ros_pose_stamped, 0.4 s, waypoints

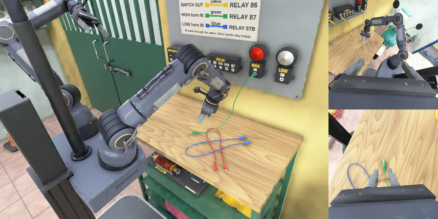R 512 -212 101, -20 41 -89, 90 44 0, 28. L 296 175 566, 3 -82 -58, -85 -32 41, 110. Base. Camera -221 -779 783, 56 63 -54, 68 -72 -13
right_pose: {position: {x: 0.5122, y: -0.2123, z: 0.1008}, orientation: {x: -0.514, y: -0.825, z: -0.125, w: 0.198}}
right_gripper: {position: 0.0278}
left_pose: {position: {x: 0.2962, y: 0.1746, z: 0.5659}, orientation: {x: 0.779, y: -0.427, z: 0.236, w: 0.395}}
left_gripper: {position: 0.1100}
base: {forward: 0.0000, left: 0.0000, turn_left: 0.000}

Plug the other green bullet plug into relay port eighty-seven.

right_pose: {position: {x: 0.5047, y: -0.1900, z: 0.0367}, orientation: {x: -0.479, y: -0.846, z: -0.116, w: 0.205}}
left_pose: {position: {x: 0.2964, y: 0.1748, z: 0.5659}, orientation: {x: 0.778, y: -0.427, z: 0.236, w: 0.395}}
